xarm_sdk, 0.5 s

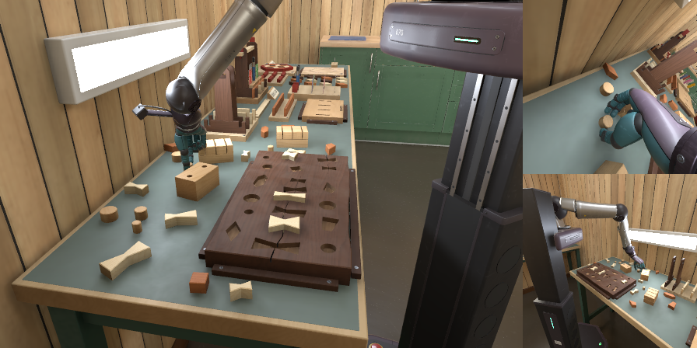R 405 -480 26, 0 0 -100, -26 -97 0, 30, tips 15 24 124, 23 70 125, 6 70 125, -10 40 66, -21 39 59. Base. Camera 583 432 429, -36 -83 -43, -92 40 -1
arm.set_servo_cartesian([405.5, -480.0, 25.5, -179.9, -0.1, -14.8])
arm.set_gripper_position(269)
arm.move_thumb(15.3, 24.3, 124.1)
arm.move_index(23.2, 69.7, 125.2)
arm.move_middle(6.1, 69.8, 125.2)
arm.move_ring(-9.8, 40.2, 65.7)
arm.move_little(-21.0, 39.3, 59.4)
base.move(0.0, 0.0, 0.0)

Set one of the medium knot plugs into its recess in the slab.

arm.set_servo_cartesian([405.7, -479.4, 21.6, -179.9, -0.1, -14.8])
arm.set_gripper_position(182)
arm.move_thumb(15.3, 28.9, 124.1)
arm.move_index(23.5, 65.0, 125.1)
arm.move_middle(6.3, 63.6, 125.2)
arm.move_ring(-9.8, 39.5, 66.0)
arm.move_little(-21.3, 39.3, 58.7)
